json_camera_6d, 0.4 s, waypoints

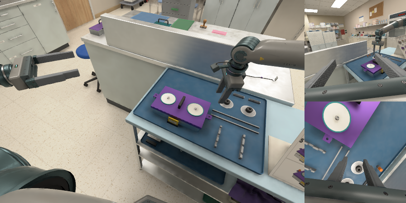R 330 -27 688, 7 55 83, 8 -83 55, 51. L -284 -137 507, 89 -30 35, 46 64 -61, 128. Base. Camera 599, 0 -65 -76
{"right": {"position": [0.330, -0.027, 0.688], "rotation": [-0.994, -0.030, 0.106, 0.083, -0.833, 0.548], "gripper": 0.051}, "left": {"position": [-0.284, -0.137, 0.507], "rotation": [0.042, -0.707, -0.706, 0.461, 0.641, -0.614], "gripper": 0.128}, "base": [0.000, 0.000, 0.000]}

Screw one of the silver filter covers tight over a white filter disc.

{"right": {"position": [0.380, -0.029, 0.717], "rotation": [-0.773, 0.514, -0.371, -0.634, -0.599, 0.489], "gripper": 0.051}, "left": {"position": [-0.284, -0.137, 0.507], "rotation": [0.043, -0.706, -0.707, 0.461, 0.642, -0.613], "gripper": 0.128}, "base": [0.000, 0.000, 0.000]}
